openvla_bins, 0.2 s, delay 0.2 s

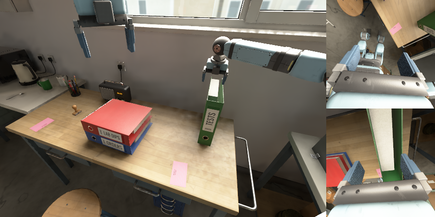R 266 -154 753, 4 71 70, 95 20 -25, 90. L -132 -150 351, 0 80 60, 90 -26 34, 94. Camera 700, 0 -80 -60

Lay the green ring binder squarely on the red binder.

130 128 128 128 128 128 244 128 128 128 128 128 128 255
